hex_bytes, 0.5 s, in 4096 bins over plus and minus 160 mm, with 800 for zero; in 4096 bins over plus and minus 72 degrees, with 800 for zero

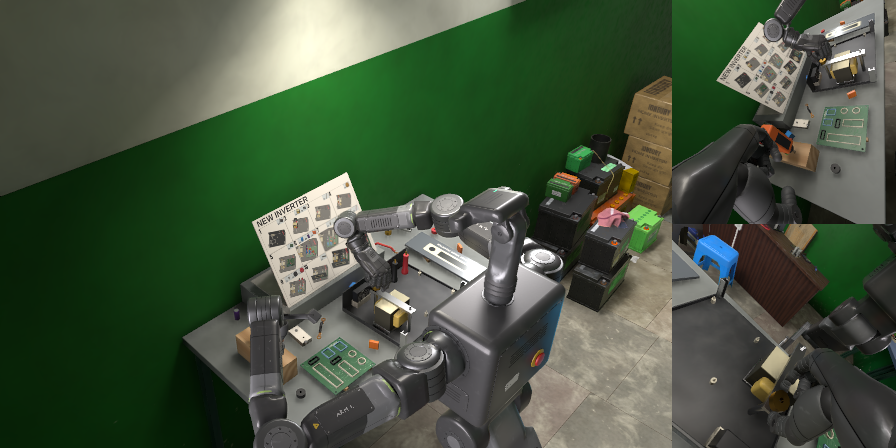R 118 1258 1462, 0 100 0, 81 0 -58, 18, tips 15 24 124, 15 70 125, 7 43 74, -10 40 66, -21 40 59. L -137 1103 1074, 0 100 0, -3 0 -100, 20, tips 17 -22 107, 17 -72 108, 6 -43 74, -10 -40 66, -21 -39 59. Base. Camera 1375, 0 57 82, 100 1 0

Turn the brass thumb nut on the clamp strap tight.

7FC7FC7FE800800800E078028328018027CF801800800800800800800800800800800800800800800800C83800800800800800800800800800800800800800800800800800800
